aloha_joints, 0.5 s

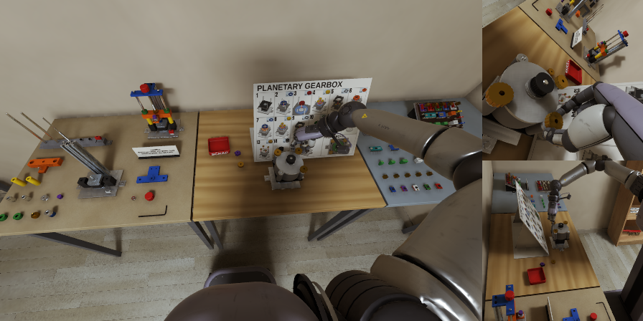R joints 110 60 47 85 142 49 105, 509 -237 128, 0 0 -100, 32 95 0, 12, tips 13 23 105, 12 57 106, 5 38 53, -9 37 47. Torso joints 808. Base. Camera 122 -7 669, 55 -4 -83, -7 -100 0
[1.922, 1.050, 0.826, 1.489, 2.482, 0.857, 1.839, 0.14, 0.013, 0.023, 0.105, 0.012, 0.057, 0.106, 0.005, 0.038, 0.053, -0.009, 0.037, 0.047, 0.808, 0.000, 0.000, 0.000]

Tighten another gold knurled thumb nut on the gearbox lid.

[1.706, 0.643, 0.975, 0.914, 2.462, 1.683, 0.807, 0.24, 0.013, 0.018, 0.105, 0.013, 0.062, 0.106, 0.005, 0.036, 0.058, -0.009, 0.035, 0.051, 0.808, 0.000, 0.000, 0.000]
